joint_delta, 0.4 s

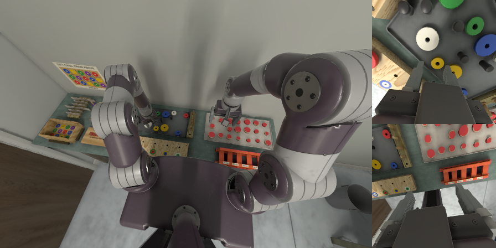R joints -16 7 11 124 0 37 16, 345 -106 319, 0 0 -100, 0 -100 0, 94. L joints 18 40 42 85 -1 13 22, 398 300 67, -1 0 -100, 63 -78 -1, 46. Torso joints 837. Base. Camera 7 11 874, 47 7 -88, 16 -99 0

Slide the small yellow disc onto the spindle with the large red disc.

R500500500500501500499500 L485514495486497506565500 B500500500
